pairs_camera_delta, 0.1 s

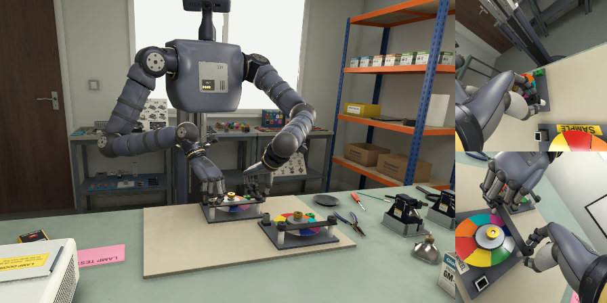R -48 149 887, -3 97 24, 72 19 -66, 27, tips 14 25 124, 24 68 126, 6 68 126, -9 40 61, -21 40 56. L 103 145 930, -3 97 25, 59 22 -77, 25, tips 16 -27 124, 24 -67 125, 7 -68 125, -9 -40 62, -21 -40 56. Base. Camera 444, 3 -97 -24

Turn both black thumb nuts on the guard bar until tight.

R: position x=+0 y=+0 z=+0 rotation rx=+1.1 ry=-21.4 rz=-5.0 grip=+1 thumb thumb_x=+0 thumb_y=+0 thumb_z=+0 index index_x=+0 index_y=+0 index_z=+0 middle middle_x=+0 middle_y=+0 middle_z=-1 ring ring_x=+0 ring_y=+0 ring_z=+1 little little_x=+0 little_y=+0 little_z=+2 | L: position x=+0 y=+0 z=+0 rotation rx=+0.8 ry=-21.3 rz=-5.4 grip=+1 thumb thumb_x=+0 thumb_y=+0 thumb_z=+0 index index_x=-1 index_y=-1 index_z=+0 middle middle_x=+0 middle_y=+0 middle_z=+0 ring ring_x=+0 ring_y=+0 ring_z=+1 little little_x=+0 little_y=+0 little_z=+1 | base forward=+0 left=+0 turn_left=+0.0
